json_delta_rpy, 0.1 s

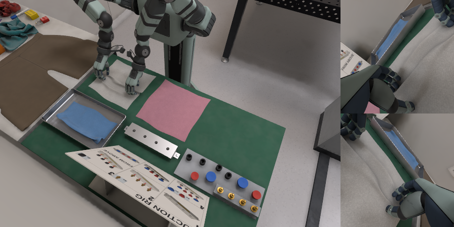R 422 -148 13, 0 0 -100, 100 1 0, 22, tips 13 24 105, 18 58 106, 3 60 106, -11 55 103. L 424 33 12, 1 0 -100, -100 -1 -1, 46, tips 13 -4 104, 18 -68 105, 3 -57 105, -10 -55 103. Base. Camera 868 515 802, -45 -27 -85, -51 86 -1

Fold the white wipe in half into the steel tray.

{"right": {"grip": 0.18, "thumb": {"thumb_x": 0.5, "thumb_y": 5.8, "thumb_z": -2.0}, "index": {"index_x": -0.5, "index_y": -5.2, "index_z": -0.9}, "middle": {"middle_x": 0.0, "middle_y": 1.6, "middle_z": -1.0}}, "left": {"grip": 0.00, "thumb": {"thumb_x": 1.6, "thumb_y": -15.0, "thumb_z": -6.4}, "index": {"index_x": -0.1, "index_y": 8.8, "index_z": -2.9}, "middle": {"middle_x": 0.5, "middle_y": 5.4, "middle_z": -1.4}}}
